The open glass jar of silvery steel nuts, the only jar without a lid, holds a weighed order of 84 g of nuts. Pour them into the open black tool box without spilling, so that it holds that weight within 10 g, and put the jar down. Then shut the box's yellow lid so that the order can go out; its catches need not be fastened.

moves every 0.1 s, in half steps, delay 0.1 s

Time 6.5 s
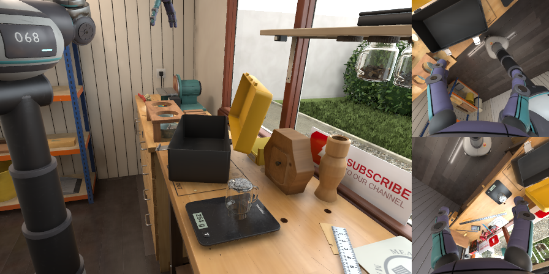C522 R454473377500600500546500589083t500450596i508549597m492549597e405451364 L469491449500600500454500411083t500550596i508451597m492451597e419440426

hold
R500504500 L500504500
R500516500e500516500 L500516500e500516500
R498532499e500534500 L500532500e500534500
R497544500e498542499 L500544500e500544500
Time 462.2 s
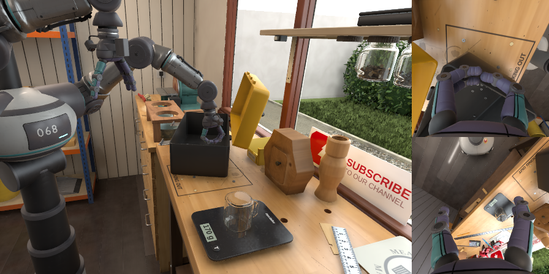C522 R454526377500600500546500589083t500450596i508549597m492549597e405504364 L510579435517598492410513459000t500506584i508497585m492496585e453512441

L543504408489466485500t500498499i500502499m500502499
L541518411489466485500
L536536418489468485500t500498499m500502499
L526562443492476487500
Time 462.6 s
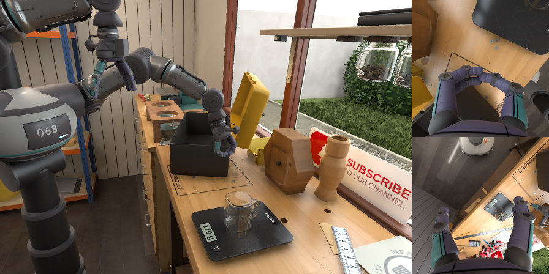C522 R454526377500600500546500589083t500450596i508549597m492549597e405504364 L520581415531595490425518436000t500504584i508498585m492498585e456521428

L514586470496486492500
L504598491496492495500i500502499
L501596498497494498500
L499576502498494499500
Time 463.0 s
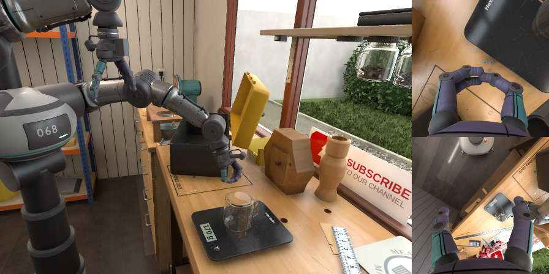C522 R454526377500600500546500589083t500450596i508549597m492549597e405504364 L524596406538592491435519426000t500504584i508498585m492498585e458535422

L499554502500496497500
L500536500
L500528500
L499520502
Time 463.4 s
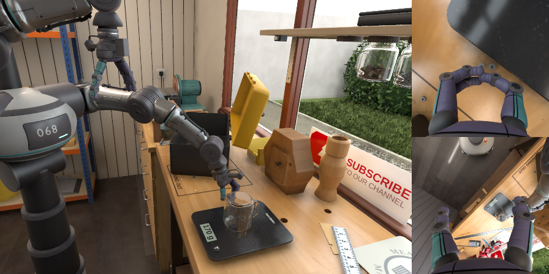C522 R454526377500600500546500589083t500450596i508549597m492549597e405504364 L524611406540591491438519424000t500504584i508499585m492498585e460545422

L497512500
L494506498500500503500
L490502497501500508500
L481502496504500512500
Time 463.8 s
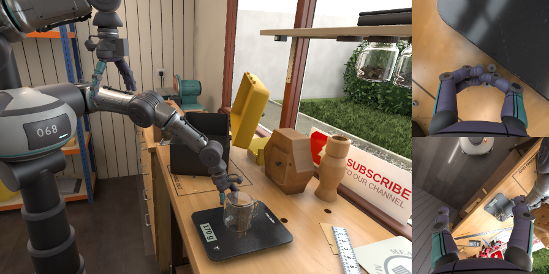C522 R454526377500600500546500589083t500450596i508549597m492549597e405504364 L523615406539591491438519424000t500504584i508499585m492498584e460548422

L472502495504500515500
L467500494504500518500
L467500494503500520500
L470500494503500520500
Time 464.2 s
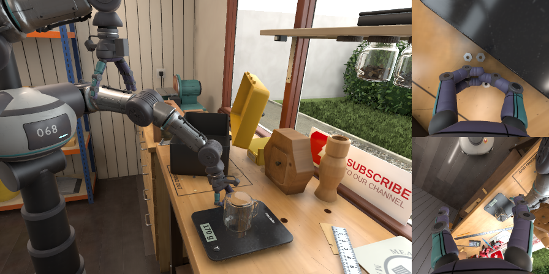C522 R454526377500600500546500589083t500450596i508549597m492549597e405504364 L518615405529596494436514424000t500504584i508499585m492498584e459546420

L469500492505500521500
L467500494505500521500
L467500494504500518500
L469500495504500518500
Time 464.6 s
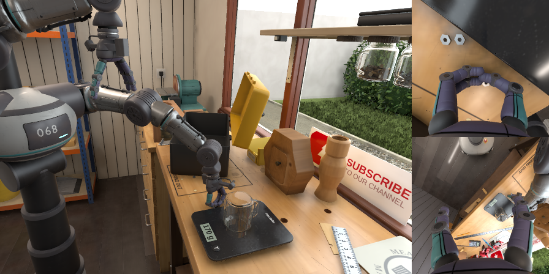C522 R454526377500600500546500589083t500450596i508549597m492549597e405504364 L511615404514599497435507425000t500504584i508499585m492499584e458546419

L472500495504500518500
L478500497502500514500
L485498497501500508500
L494492498
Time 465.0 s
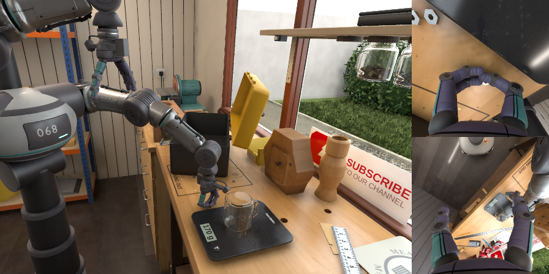C522 R454526377500600500546500589083t500450596i508549597m492549597e405504364 L505616403502600499434501425000t500504584i508499585m492499584e458546418

L502482501
L503468502t500501499i500498500m500498500
L503458502t500506500i500493500m500493500
L502464501t500509501i500490500m500490501
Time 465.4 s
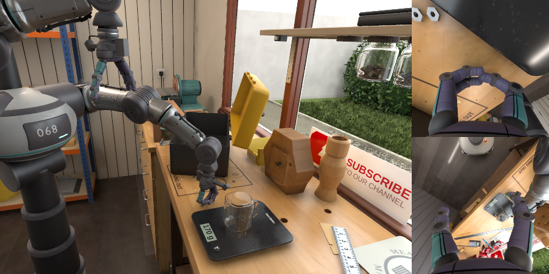C522 R454526377500600500546500589083t500450596i508549597m492549597e405504364 L504612403500600500434500425000t500504584i508498585m492498584e458543418

L502476501t500507501
Lt500504500
L500496500
hold
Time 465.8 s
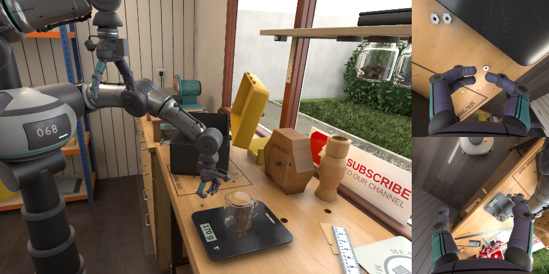C522 R454526377500600500546500589083t500450596i508549597m492549597e405504364 L505606403500600500434500425011t500512584i508489585m492489585e457539418

hold
L496504499500514500500
L492512497500532500500
L488518496500552500500
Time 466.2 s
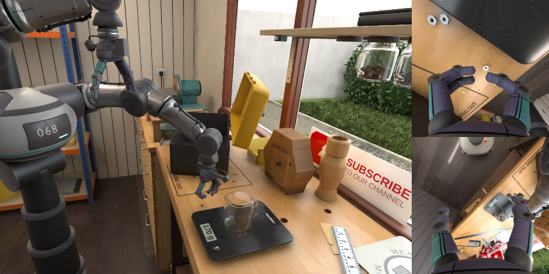C522 R454526377500600500546500589083t500450596i508549597m492549597e405504364 L505607403500600500431500428012t500512584i508489585m492489585e457539418

L483524496500566500500
L485520497500558500500
L490514497500540500500
L496506499500520500500
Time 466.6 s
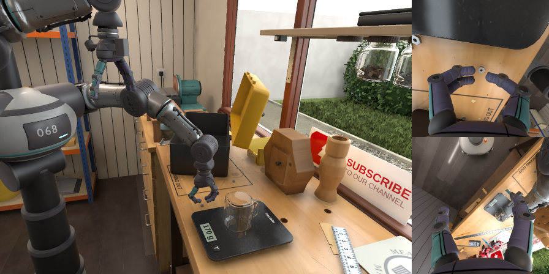C522 R454526377500600500546500589083t500450596i508549597m492549597e405504364 L501611402500600500406500465012t500512584i508489585m492488585e457539418

L497502500
hold
L500498500500500500500
L500500500
L500510500500494500500
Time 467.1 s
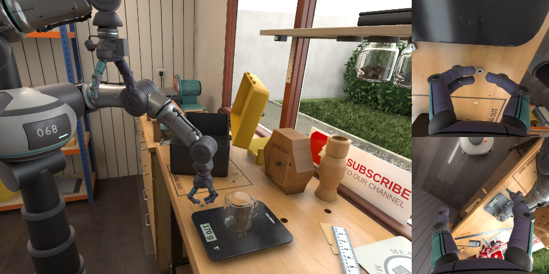C522 R454526377500600500546500589083t500450596i508549597m492549597e405504364 L501612402500600500404500470012t500512584i508489585m492488585e457539418

L500518500500490500500
L500518500
L500512500500498500500
L500506500500498500500
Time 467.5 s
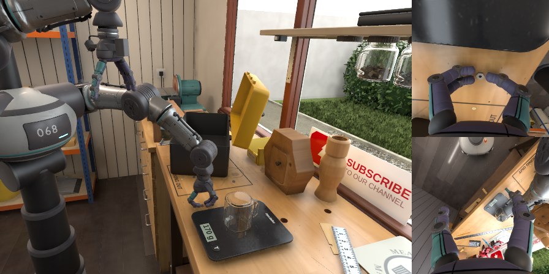C522 R454526377500600500546500589083t500450596i508549597m492549597e405504364 L501615402500600500406500466012t500512584i508489585m492488585e457542418

hold
hold
Lt500498500i500501500m500502500
Lt500495500i500505500m500505500
hold
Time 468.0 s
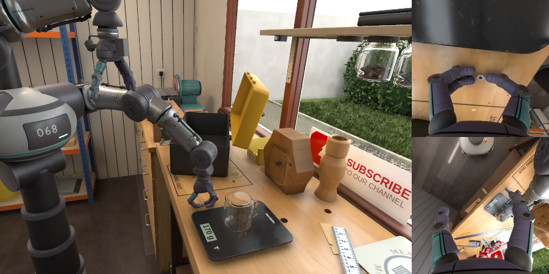C522 R454526377500600500546500589083t500450596i508549597m492549597e405504364 L501616402500600500406500465012t500512584i508489584m492489585e458542418

Lt500499500i500501500m500501500
Lt500499499i500500499m500501499
hold
Lm500501500
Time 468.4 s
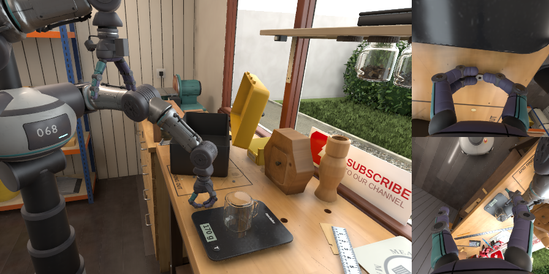C522 R454526377500600500546500589083t500450596i508549597m492549597e405504364 L501616402500600500406500465006t500509583i508492584m492492584e458542418

hold
hold
L499496502
L499494502t500499500i500500501
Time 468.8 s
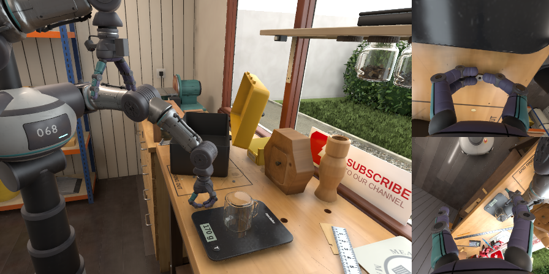C522 R454526377500600500546500589083t500450596i508549597m492549597e405504364 L501616402500600500406500466005t500508583i508492583m492492584e458542418

L498492499
L499484504
L500458532t500499501i500502501m500502500
L497432559t500499500i500501500
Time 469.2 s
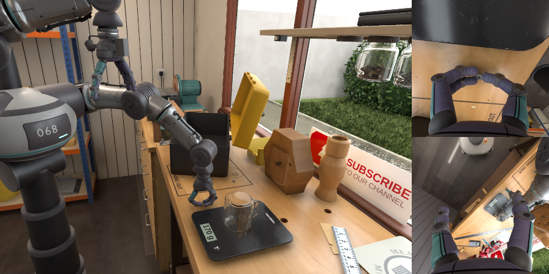C522 R454526377500600500546500589083t500450596i508549597m492549597e405504364 L501614402500600500406500466005t500508583i508492584m492492585e457540418

L495422573m500502499
L497420574m500501500
L497420574t500498499i500502499m500502499
L496424575
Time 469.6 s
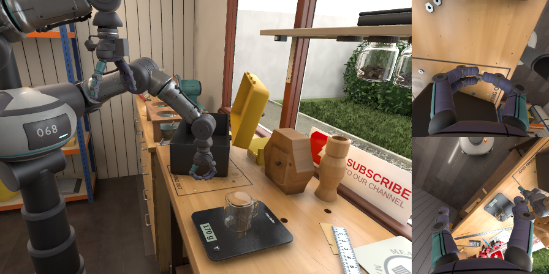C522 R454526377500600500546500589083t500450596i508549597m492549597e405504364 L501598416500600500406500466004t500508584i508493584m492492585e456523426

L497432584
L498444589t500500501i500500501m500502500
L497466576
L499488539
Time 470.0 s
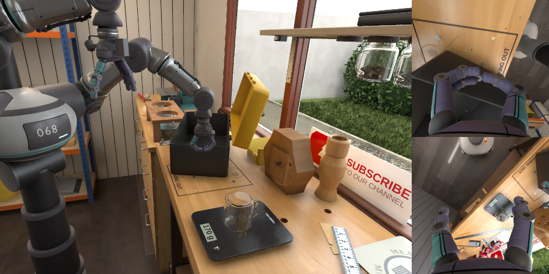C522 R454526377500600500546500589083t500450596i508549597m492549597e405504364 L500583434500600500406500465003t500507584i508494584m492492585e452511437

Lm500502499
L500500500t500499499
hold
hold
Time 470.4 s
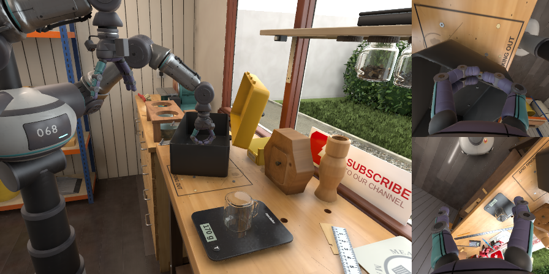C522 R454526377500600500546500589083t500450596i508549597m492549597e405504364 L500582439500600500406500466003t500508585i508494585m492493586e452510440

L498498516m500502498
L500496532t500499499m500503498
L499494539
L500498542
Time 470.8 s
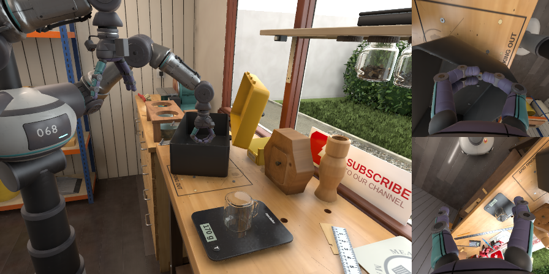C522 R454526377500600500546500589083t500450596i508549597m492549597e405504364 L500581443500600500406500466003t500508585i508494585m492493585e452510442

L498516558t500498499
L497534569
L497542549
L499540519
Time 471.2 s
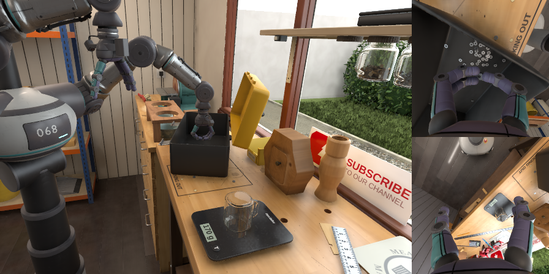C522 R454526377500600500546500589083t500450596i508549597m492549597e405504364 L500584455500600500406500466003t500508584i508494585m492493585e453511449

L500524503t500498498
hold
hold
hold
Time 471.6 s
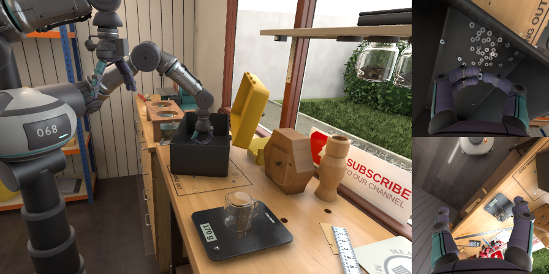C522 R454526377500600500546500589083t500450596i508549597m492549597e405504364 L500590458500600500406500466003t500508584i508494585m492493585e455514451

Li500499500m500502499
Lt500503499i500495500m500498499
Lt500504499m500496498
Lt500505500
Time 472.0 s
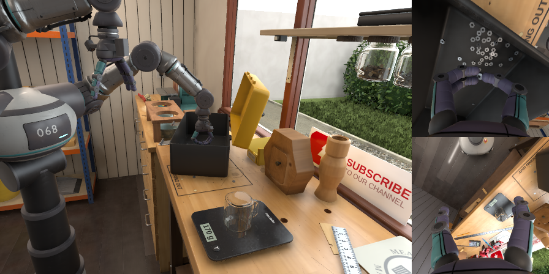C522 R454526377500600500546500589083t500450596i508549597m492549597e405504364 L500590458500600500406500466003t500507584i508493585m492493585e455514451

Lm500497500
Lt500502501i500499500m500498501
Li500499500
Lm500499501
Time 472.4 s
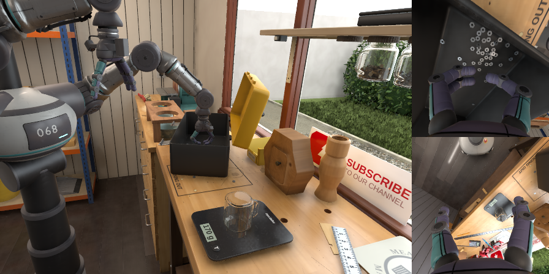C522 R454526377500600500546500589083t500450596i508549597m492549597e405504364 L500590458500600500406500466012t500512583i508489585m492489584e455514451

hold
hold
hold
L500486500
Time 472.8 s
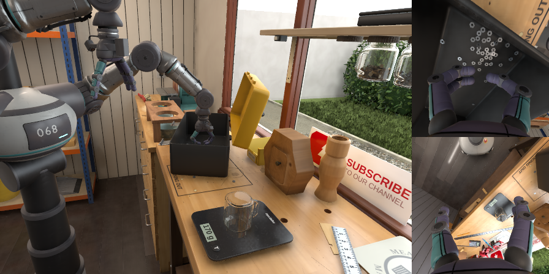C522 R454526377500600500546500589083t500450596i508549597m492549597e405504364 L500590458500600500406500466013t500513584i508488585m492488585e455514451

L500472497t500501500i500498500m500498500
L496456482504504498500t500505500i500495500m500495500
L492450463507508497500t500508501i500492500m500492500
L489464436512514496500t500510501i500489500m500489500
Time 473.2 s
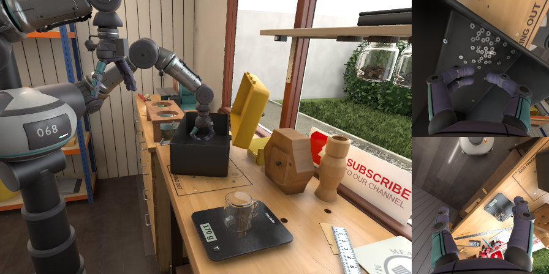C522 R454526377500600500546500589083t500450596i508549597m492549597e405504364 L500584456501600501406501467016t500514584i508487585m492487585e453511449

L485482414517518493500t500511500i500488500m500488500
L484496405519520491500t500511501i500488502m500488502
L486506409521522491500t500512505i500488505m500488505
L491522433528528488500t500512508i500489507m500491507
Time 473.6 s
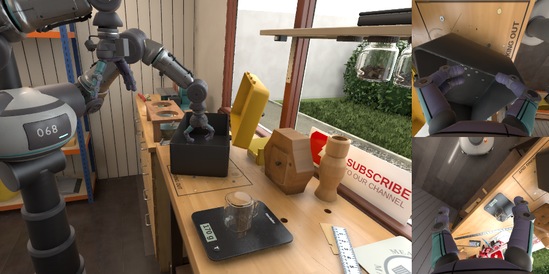C522 R454526377500600500546500589083t500450596i508549597m492549597e405504364 L497580439506599512403509479041t500526585i508474586m492474585e448506434

L500536458532532486500t500511509i500491509m500491509
L506546482532534486500t500511507i500489507m500489507
L507554497532534486500t500512504i500488504m500487504
L507558510531532488500i500493502m500492502
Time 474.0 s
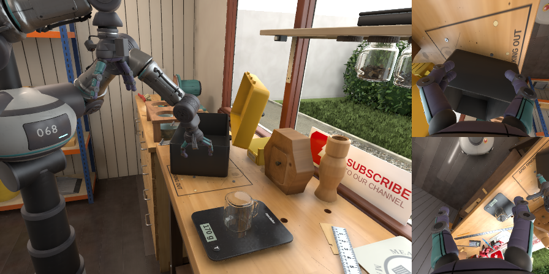C522 R454526377500600500546500589083t500450596i508549597m492549597e405504364 L497587429521593531402520505070t500541594i508460595m492460595e444512418

L506558516527528490500t500505500i500495500m500495500
L504550522516516494500i500498500m500498500
L503540527507506497500m500499500
L503528524501502498500
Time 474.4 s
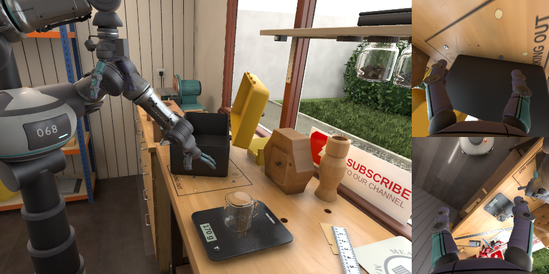C522 R454526377500600500546500589083t500450596i508549597m492549597e405504364 L498599433534584543407524528083t500550596i508451596m492451596e445523409

L500516514
L500508507
hold
hold
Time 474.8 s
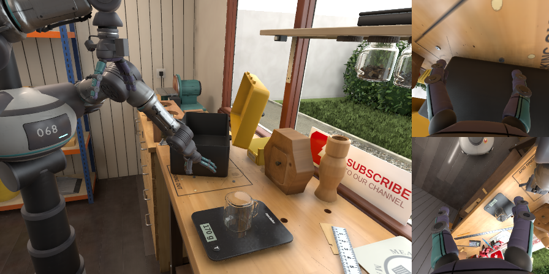C522 R454526377500600500546500589083t500450596i508549597m492549597e405504364 L499603436535583543408524529083t500550596i508450596m492451596e447526409

hold
L500504503
L502510504
L505518506
L509524509
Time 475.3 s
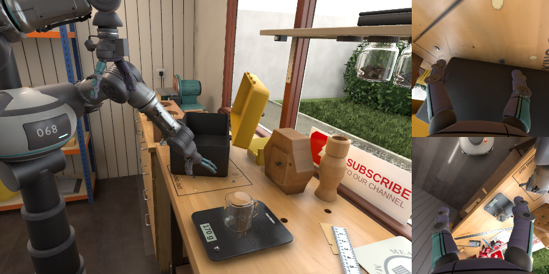C522 R454526377500600500546500589083t500450596i508549597m492549597e405504364 L499604437535583543407524529083t500550596i508450596m492451596e448527409

L507520507
L505514506
L501506506
L499502504
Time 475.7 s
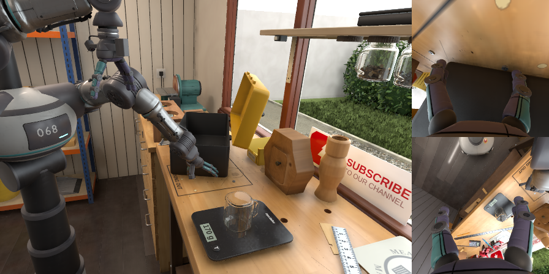C522 R454526377500600500546500589083t500450596i508549597m492549597e405504364 L501609438535583543407524529083t500550596i508450596m492451596e450531410

L500500507
L500498510
L500498510
L501498513
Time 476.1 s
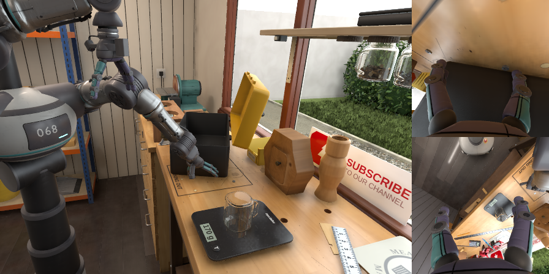C522 R454526377500600500546500589083t500450596i508549597m492549597e405504364 L501609439535583543407525529083t500550596i508450596m492451596e450531411

L501500513
hold
L502502504t500499501
L504504501
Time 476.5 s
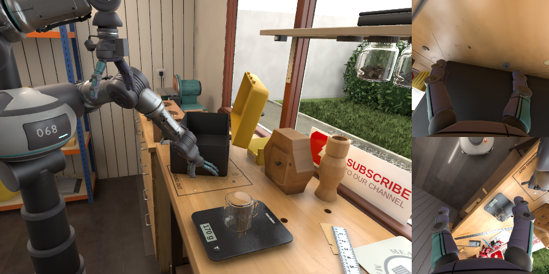C522 R454526377500600500546500589083t500450596i508549597m492549597e405504364 L501609441535583543407525528083t500551595i508450596m492451596e451531412

L507504497t500498501
L509502494
L515500493
L519500491t500497501
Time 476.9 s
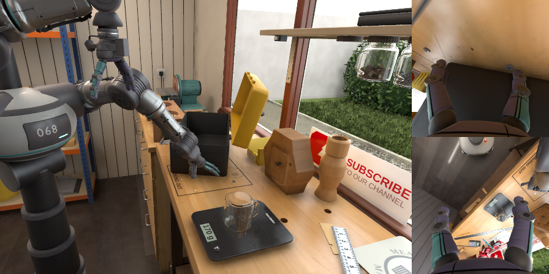C522 R454526377500600500546500589083t500450596i508549597m492549597e405504364 L502610441535583543407524529083t500551595i508450596m492451596e452532412

L523500489
L523500489
L523500489t500498501
L523500489
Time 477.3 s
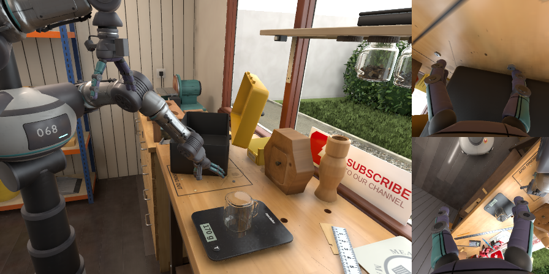C522 R454526377500600500546500589083t500450596i508549597m492549597e405504364 L507610438535583543407524529083t500550596i508450596m492451596e453534413

L519500491
L511500495
L505490496
L509480494500502497500
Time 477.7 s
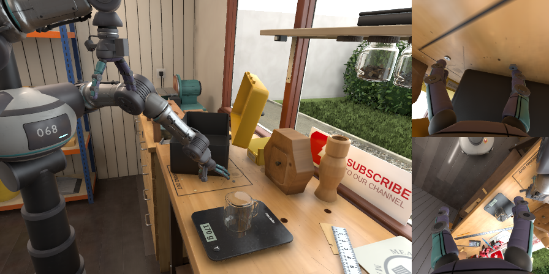C522 R454526377500600500546500589083t500450596i508549597m492549597e405504364 L510610437535583543407524529083t500550596i508450596m492451596e454536415

L530474492498506489500t500501500
L553470491498510479500
L567472491497512473500
L575478492495514472500
